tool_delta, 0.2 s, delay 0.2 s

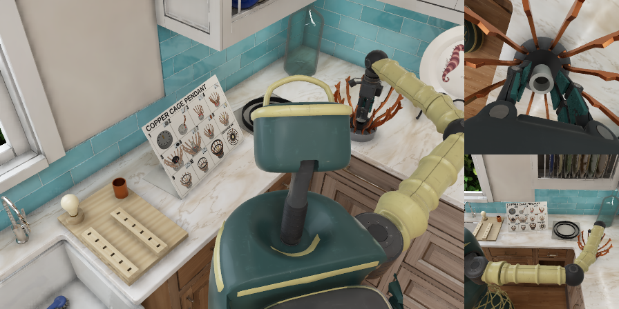R 561 1031 1442, 0 100 -1, 50 0 87, 48. Base. Camera 1143, 1 66 75, 100 -1 0

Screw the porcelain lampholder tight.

R500500500500500403500 B500500500
